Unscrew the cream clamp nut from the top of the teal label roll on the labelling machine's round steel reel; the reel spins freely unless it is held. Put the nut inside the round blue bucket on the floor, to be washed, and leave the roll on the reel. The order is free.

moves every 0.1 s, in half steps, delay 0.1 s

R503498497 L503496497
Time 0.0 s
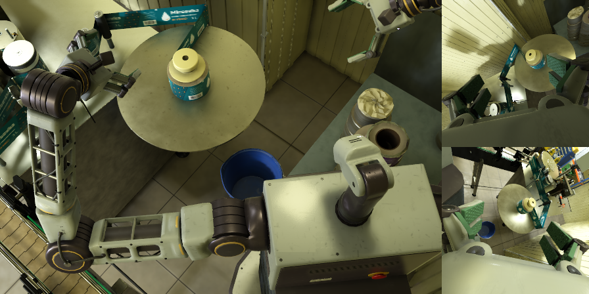C565 R556722422425566499467463587112e663760409 L429709401524560576572541444112e402763313

hold
hold
Le500502508
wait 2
Le499506512
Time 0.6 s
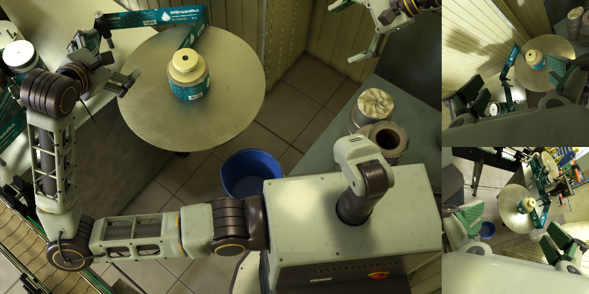C565 R556721422425566499467463587112e664759409 L429708401524560576572541444112e402763314

hold
hold
Le499500510
hold
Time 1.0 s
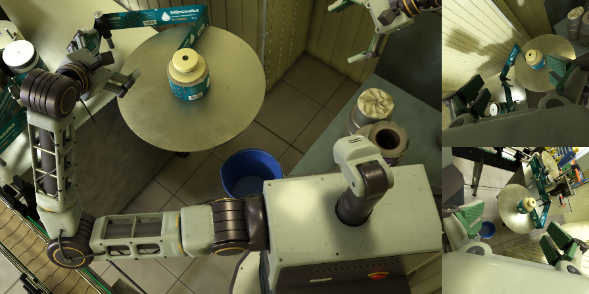C565 R556722422425566499467463587112e663760409 L429709401524560576572541444112e402764315

hold
Le500502508
hold
Le500506516
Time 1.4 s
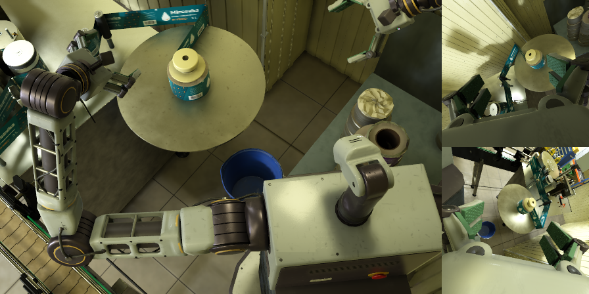C565 R556722422425566499467463587112e663760409 L429709401524560576572541444112e402765317

hold
Le500506516
hold
L503496497e500504515
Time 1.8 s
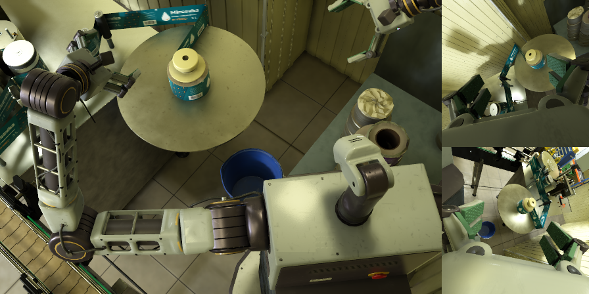C565 R556722422425566499467463587112e664760409 L429709401524560576572541444112e402766320

Le500504515
hold
Le501506513
Le502508525
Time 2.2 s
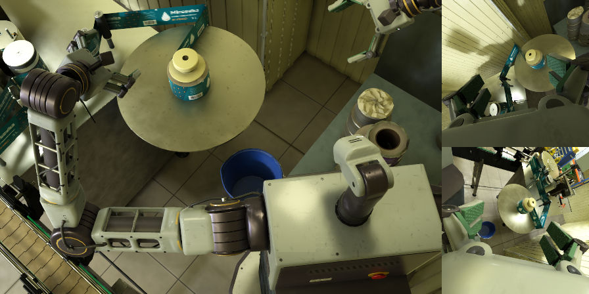C565 R556722422425566499467463587112e663760409 L429709401524560576572541444112e402767323

hold
Le502504517
Le503506528
Le504510532
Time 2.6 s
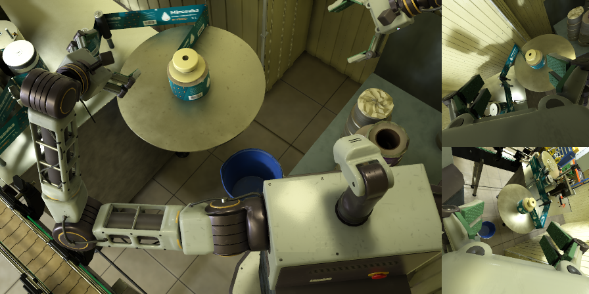C565 R556722422425566499467463587112e663760409 L429709401524560576572541444112e403768327

Le504508526
hold
hold
hold
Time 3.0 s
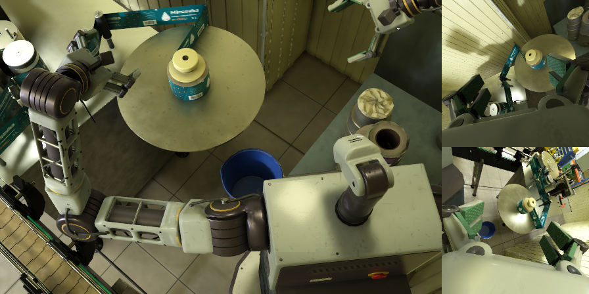C565 R556722422425566499467463587112e663760409 L429709401524560576572541444112e403770332

R500508502495504503500 L512508511501502504500e500502494
R496522507490508506495 L521522530504506509500e501508490
R492538515483514508500 L529536549504512516500
R489546518479516509492 L534546560506516518500
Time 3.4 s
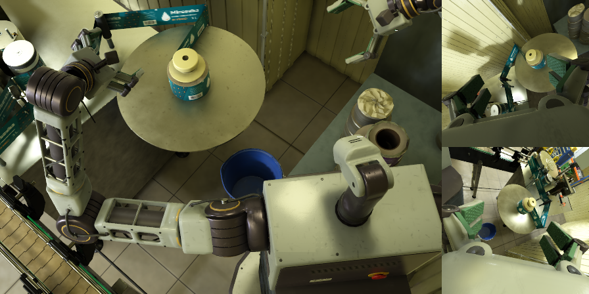C565 R555724423423564499470465589110e665762409 L431711404524560576570544443112e403771331

R486554521475518510500 L538556570507518520500
R486560523472520511495 L539564572509518523500
R483562525472520513500 L539570572510520525500
R483562525472520513495 L540572570510522527500
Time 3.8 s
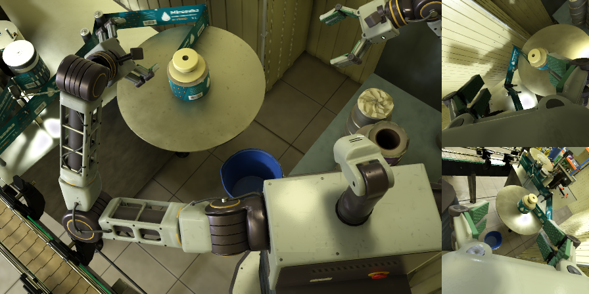C565 R551736428419559499485481597099e668770405 L438724419524561576554556438112e405778334

R485562525472518511500 L536574567509524529500
R485564525470518511495 L533576564511524530500
R485564527470518513500 L532576560511522530500
R485564527470516513496 L529574555509522529500
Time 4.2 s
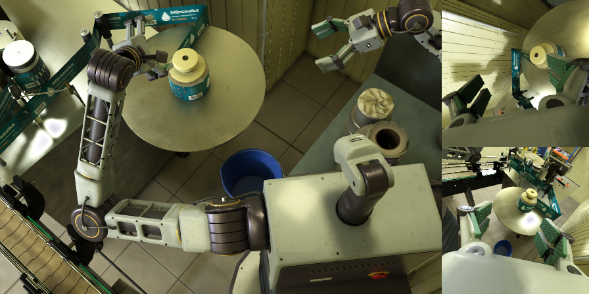C565 R547750434414551498500502600090e671780401 L445740435524560576529570435112e408786337

R485562527470516513500 L525568548503524530500
R485562525470516513495 L521560540494522530500
R485564525468514510500 L517550531486520530500
R485562525468514510495 L512544524482518529500
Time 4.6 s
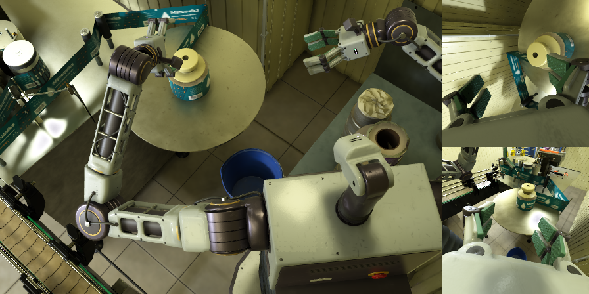C565 R543764440409542498510526596082e672789397 L451756446523565573502574433112e409788338

R485560527468514512500 L511538521479518526500
R485562525468512512496 L510534517478518523500
R486560523468512512500 L511530513476518523500
R484558523466512512495 L510526511474518522500
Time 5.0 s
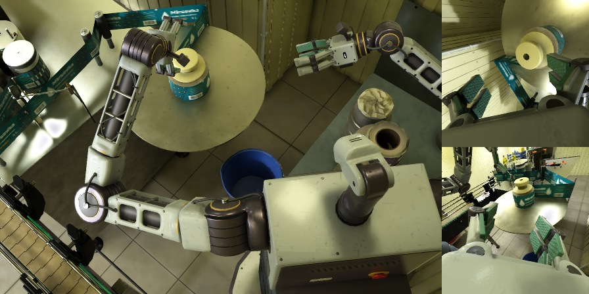C565 R539779446406534497516550585073e670797394 L453765452519579558478561424112e409783347

R484558521466510512500 L508522510472518520500
R484558521466510512495 L508520508472518520500e517470554
R485556519466508510500 L509518506471518517500e509452544
R485554517468508510496 L507512504471518515500e512452542
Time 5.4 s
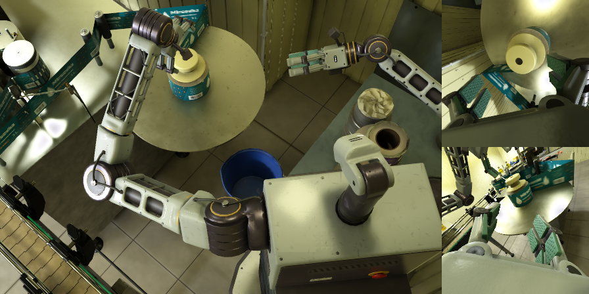C565 R535792452403525497516572568064e666805391 L455772455512592538459540418112e413779359

R483552516466508512500 L508512502471518515500e517454546
R484552514466506512495 L506510501469516515500e522458545
R484550513466506512500 L504506501472514511500e521464538
R484546513466506512496 L506502501477512509500e519464532
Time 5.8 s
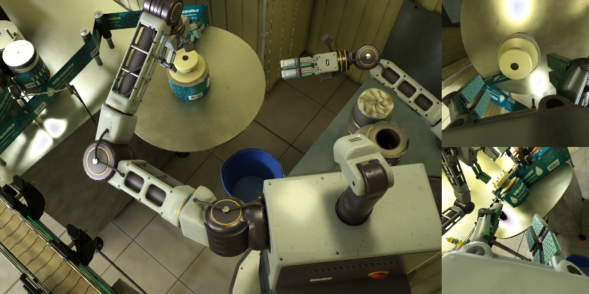C565 R532804456401516497513588546056e661813389 L456775456505599515444515418112e416769368

R485548509465504510500 L504502499484510506500e512464524
R486542507466502510496 L503500497488512505500e507462514
R487536503471502509500e480516499 L501498496493538502500e500462502
R489522501477502509500e475512494 L502492499498566500500e496450493
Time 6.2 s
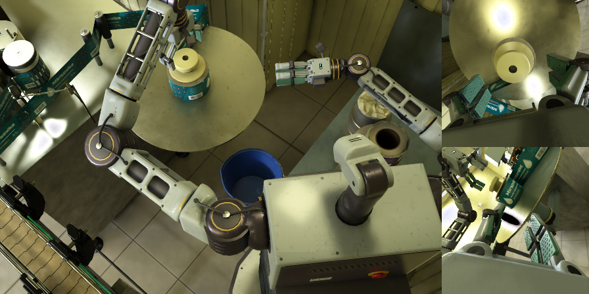C565 R528815458400507496506597521049e655820387 L456777456500600501437500423112e418761372

R492522498482502506500e475518492 L501498496500580500500e494458490
R494516499484502504500 L501496496502582500500
R496510499489500503500 L501496496500582500500
R498510500491500502497 L502496499500582500500
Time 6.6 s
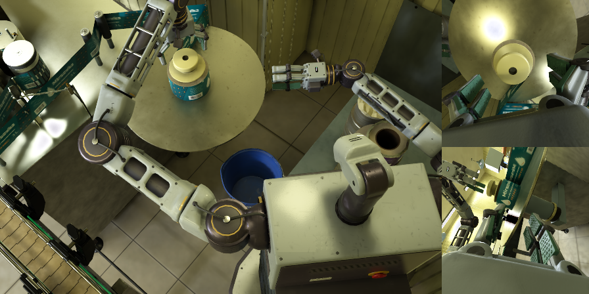C565 R526820459400502497502600506048e651822385 L456776456499600500405499468112e417753370

R498506500493500502500 L504498499500582500500e504498507
R499502498495500503500 L502496499500582500500
R501498496498500501500 L503496497500582500500
L503498497500582500500
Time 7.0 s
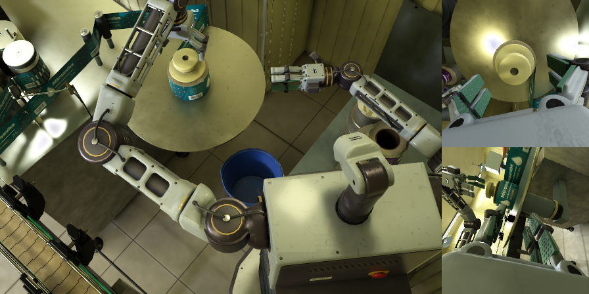C565 R525822459400500496500600501045e649823385 L456776457500600500404500529112e417753370

R502496499 L502496499500582500500
L502496499500582500500e503496503
L503498497500582500500
L501496496500582500500
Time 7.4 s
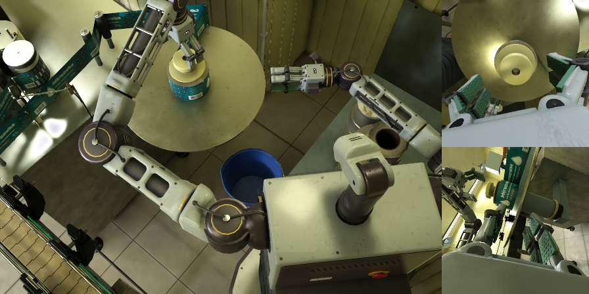C565 R525822459400500496500600500045e649823385 L456776457500600500439500579112e417753370

L502494499500582500500
L503496497500582500500
L503498497500582500500
L502496499500582500500e504496507
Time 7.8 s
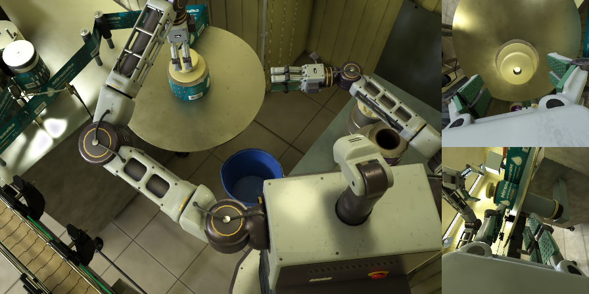C565 R525822459400500496500600500045e650824385 L456776456500600500497500600112e417754370

L502496499500582502500
L503496497500582502500
L503500497500582500500
L502496499500582500500
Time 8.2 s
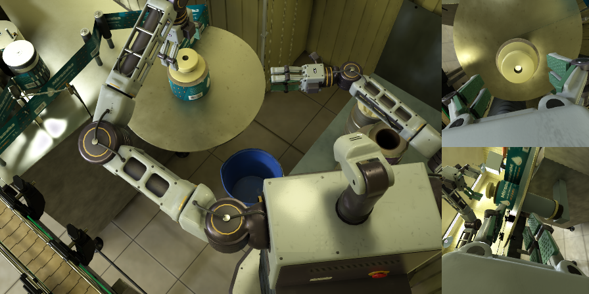C565 R525822459400500496500600500045e649823385 L456776456500600500556500583112e417754370

R502496499 L500496498500580500500e503494503
L503496497500560500500
L503496497500528500500
hold
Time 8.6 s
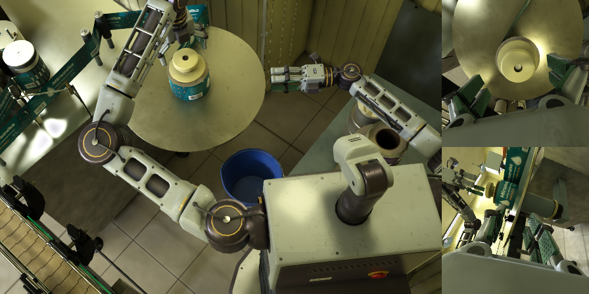C565 R525822459400500496500600500045e649824385 L456777456500600500591500541112e417753370

hold
hold
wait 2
R503494497 L503492495
R503494495
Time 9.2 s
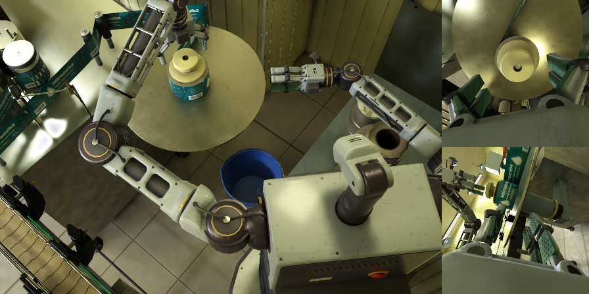C565 R525822459400500496500600500045e649824385 L456776457500600500592500538112e417753370

hold
hold
hold
R484498500500500500495 L506522501500500500490
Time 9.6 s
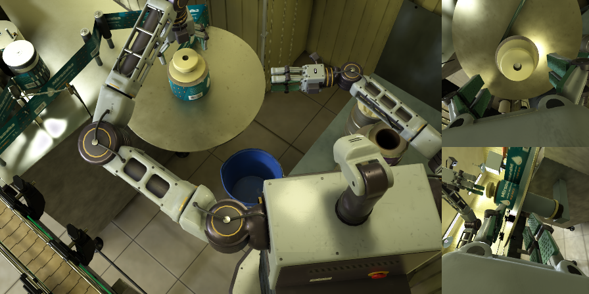C565 R525822459400500496500600500045e650824385 L457776456500600500592500539112e417753370

R463498501500500500480 L509544504500500500481
R454498503 L509552504
R460496502500502500487 L505546503500500500487
R473496501 L504534501
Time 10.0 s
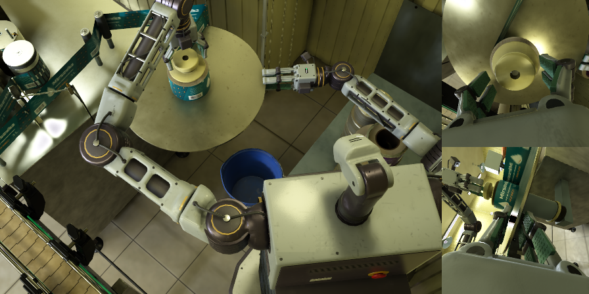C565 R517822459400500496500600500023e645824387 L458785458500600500592500539091e417756370

R484498498 L503520497
L503506497
R500496498
hold
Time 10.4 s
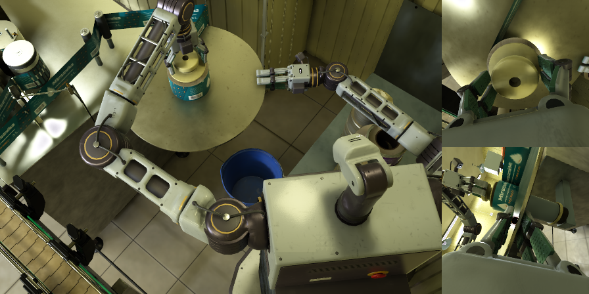C565 R514822459400500497500600500018e642824389 L458789458500600500592500539090e416758369

R502496499500500500482 L503496497500500500472
hold
hold
hold
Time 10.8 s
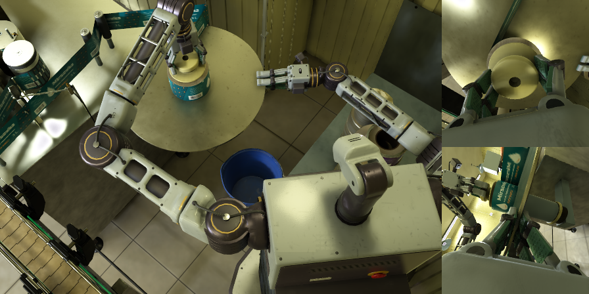C565 R514823459400500497500600499007e642824389 L458789458500600500592500539076e416758369

hold
hold
L505496497500488500500
L504496499500466500500
L504496499502442500500
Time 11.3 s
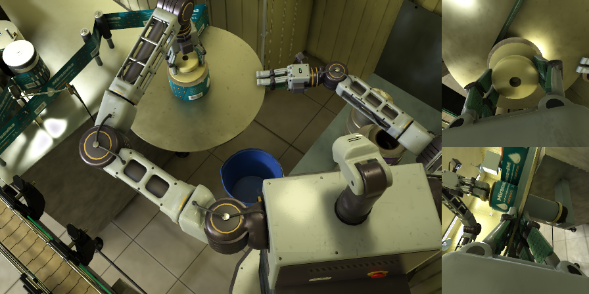C565 R514823460400501497501600499007e642824389 L458789458500600500590500544076e416758369

L505496497502426500500e504498507
L505496497500418500500
L505496497500416500500
L505496497502418500500
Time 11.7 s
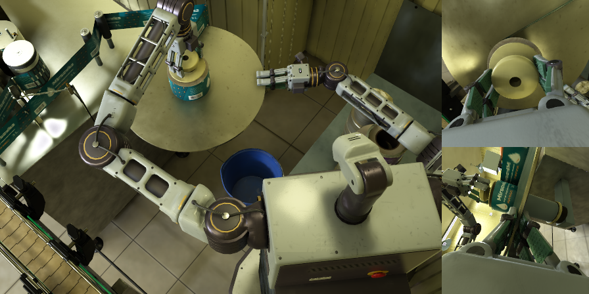C565 R514823460400501497501600499007e642823389 L458789458500600500554500584076e416758369

L504496499501418502500e504498507
L504496499500418500500
L504496499500418500500
L505496497500418500500
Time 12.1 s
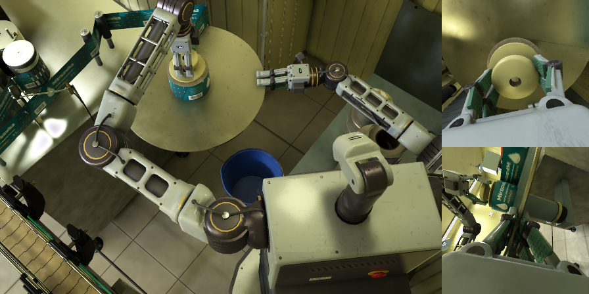C565 R514823460400501497501600499007e642823389 L458789458500600500496500600076e416758369

Re493504502 L505496497502418500500e505498505
L505496497502418500500
L505496497501418502500
L505496497501418502500
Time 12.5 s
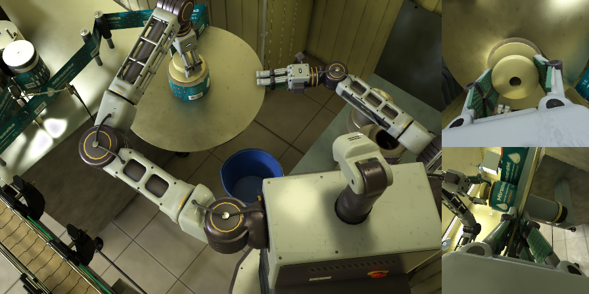C565 R514823460400501497501600499007e642823389 L458789458500600500439500579076e416758369

L505496497502418500500
L505496497502420500500e502498507
L505496497501420502500
L505496497501418502500
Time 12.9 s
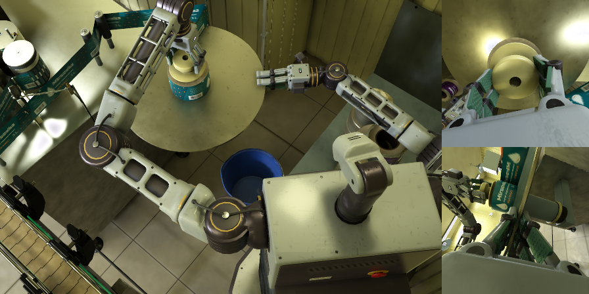C565 R514823460400501497501600499007e642823389 L458789458501600499405501531076e416758369

L505496497501418502500
L505496497501418502500e502498507
L505496497501418502500
L505496497501420502500
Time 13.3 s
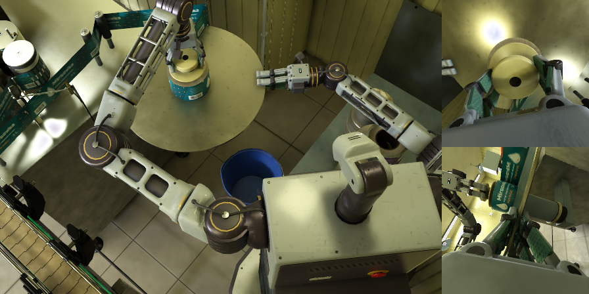C565 R514823460400501497501600499007e642823389 L458789458501600500405501470076e416758369

L505496497500420502500
Re491504502 L505496497500418502500e506496510
L505496497500418502500
L505496497500418502500
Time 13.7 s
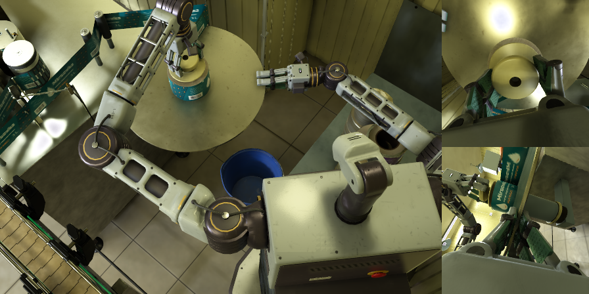C565 R514823460400501497501600499007e642823389 L458789458501600500439501421076e416758369

L505496497500418502500
L505496497500418502500
L505496497500420502500e505498512
L505496497498424501514
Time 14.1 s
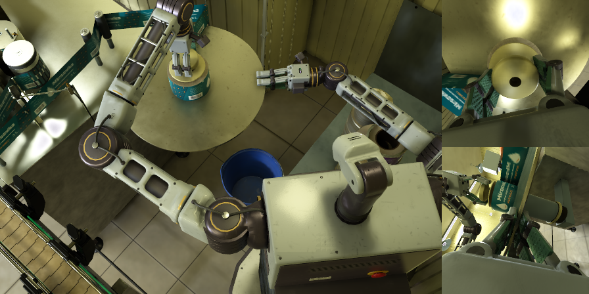C565 R514823460400501497501600499007e642823389 L458789458500600501495501400076e416759369

L505496497498448500500
hold
hold
L503496497500504502500
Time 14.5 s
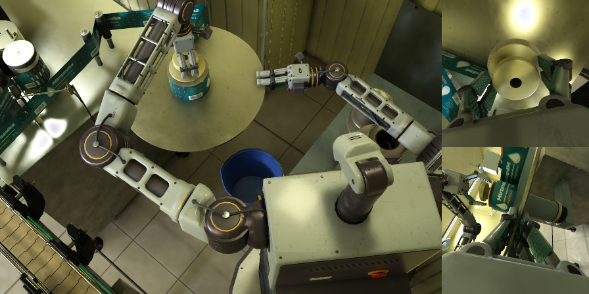C565 R514823460400501497501600499007e642823389 L458789458500600500525500403090e416758369

L503496497500530500500
L503496497500562500500
Re494504500 L503496497500578500500e503496505
L503496497500582500500
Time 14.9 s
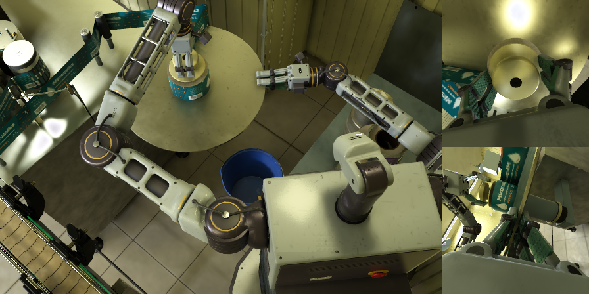C565 R514823460400501497501600499007e642823389 L458789458500600499495499400090e416759369

L503494497500580500500
L503494497500580500500
L503496497500580500500
L503496497500582500500
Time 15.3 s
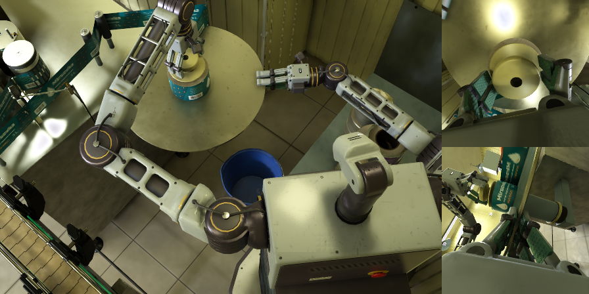C565 R514823460400501497501600499007e642823389 L458789458500600500438500421090e416758369

Re494504500 L503496497500582500500e503496505
L503496497500580500500
L503494497500580500500
L503496497500580500500
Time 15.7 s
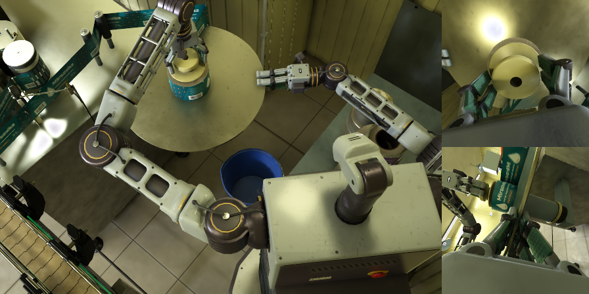C565 R514823460400501497501600499007e642824389 L458789458500600500404500471090e416758369

L503496497500580500500
L503496497500580500500e505494503
L503494497500580500500
L503494497500580500500
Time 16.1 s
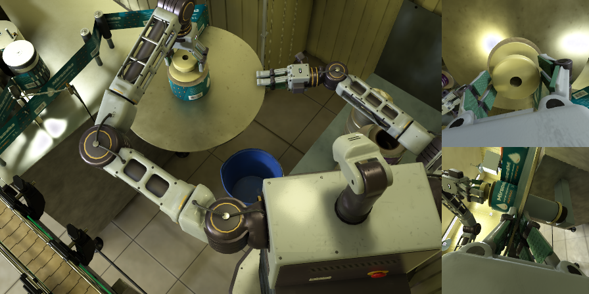C565 R514823460400501497501600499007e642824389 L458789458500600500405500531090e416758369

L503496497500582500500
L503496497500582500500
L503496497500580500500
L505496497500580500500
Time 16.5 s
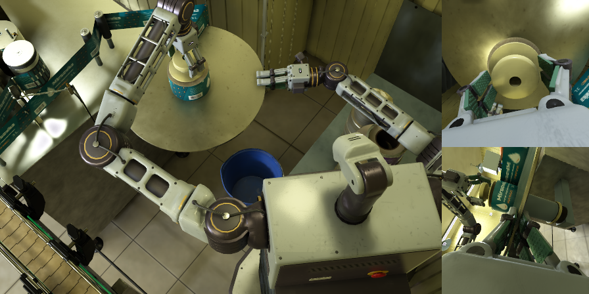C565 R514823460400501497501600499007e642824389 L458789458500600500440500580090e416758369

L503496497500580500500e506496508
L503496497500580500500
L503494497500580500500
L503496497500580500500
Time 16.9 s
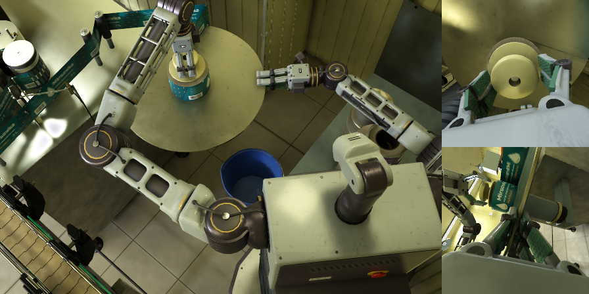C565 R514823460400501497501600499007e642823389 L458789458500600500496500600090e416758369

L503496497500580500500
L503496497500582500500e505498505
L503496497500582500500
L503494497500580500500
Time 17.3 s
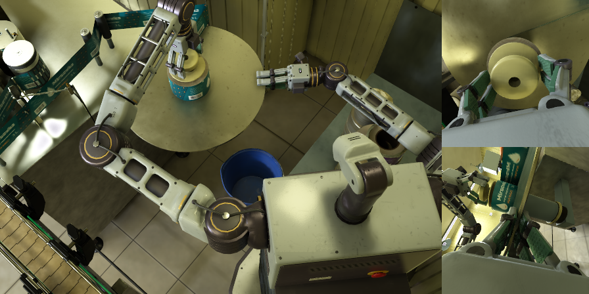C565 R514823460400501497501600499007e642823389 L458789458500600500554500584090e416758369

L503496497500568500500
L503496497500536500500
L503496497500510500500
hold
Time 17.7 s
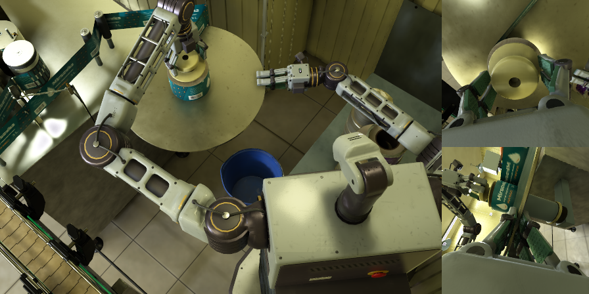C565 R514823460400501497501600499007e642823389 L458789458500600500582500557090e416758369

L503494497500500500472
hold
L503496497
hold
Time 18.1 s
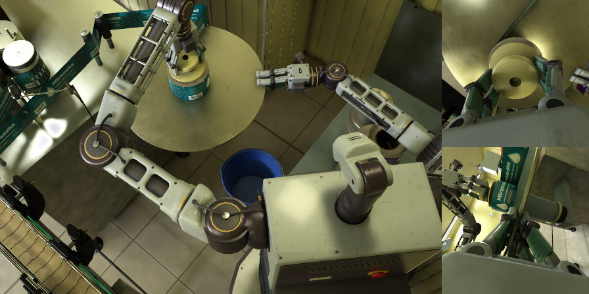C565 R514823460400501497501600499007e642823389 L458789458500600499582501557076e416758369

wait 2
L505496497502466500500e503496503
L505496497502432500500
L505496497502418500500
L505496497502418500500
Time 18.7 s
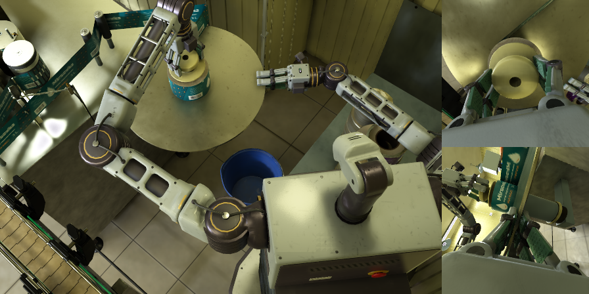C565 R514823460400501497501600499007e642823388 L458789458500600499566501575076e416758369

L505496497502418500500
Re492504500 L505496497502420500500e503496505
L505496497502420500500
L505496497502418500500
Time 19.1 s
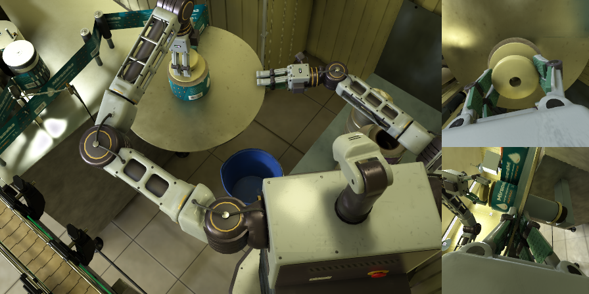C565 R514823460400501497501600499007e642823388 L458789458500600499511501599076e416758369

L505496497502418500500
L505496497501420502500
Re492504500 L505496497501420502500e505498505
L505496497501420502500
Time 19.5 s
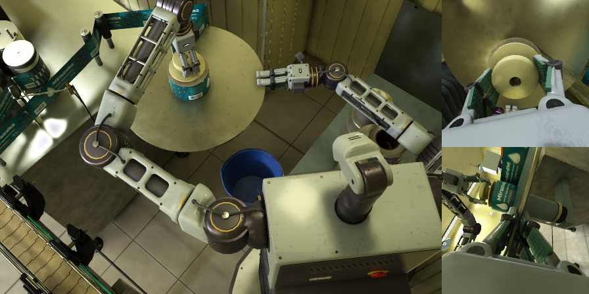C565 R514823460400501497501600499007e642823388 L458789458500600499452501588076e416758369

L505496497502418500500
L505496497503418503500
Re492504500 L505496497501420502500e503498505
L505496497501420502500
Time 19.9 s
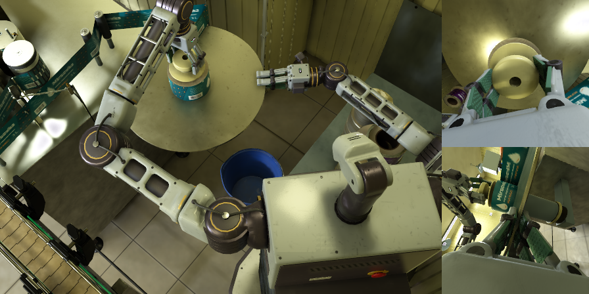C565 R514823460400501497501600499007e642824388 L458789458501600499410501544076e416758369

L505496497501420502500
L505496497501420502500
L505496497501420504500
Re492504500 L505496497501420504500e506496508
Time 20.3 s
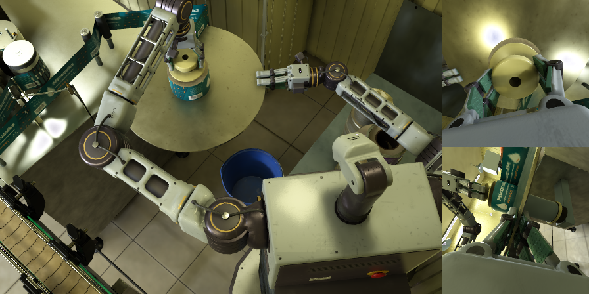C565 R514823460400501497501600499007e642824388 L458789458501600500401501485076e416758369

Re497498505 L505496497501418504500
L505496497499418504500
L504496499500420502500
L505496497498420501500
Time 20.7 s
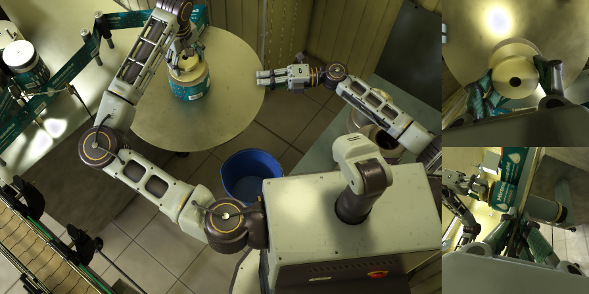C565 R514823460400501497501600499007e642823389 L458788458501600501428501431076e416758369

L505496497498420501500e510498511
L505496497498420501500
L505496497498420501500
L505496497498420501500
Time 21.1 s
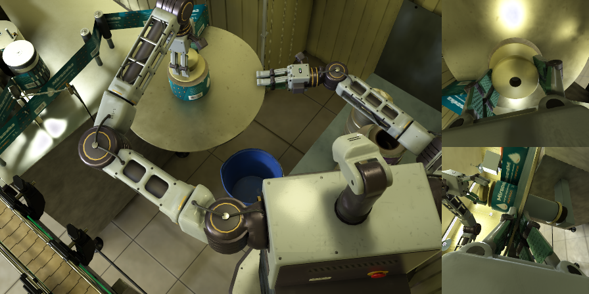C565 R514823460400501497501600499007e642823389 L458788458501600501480501402076e416758369

L505496497498434501514
L505496497498466500500e506496510
hold
hold
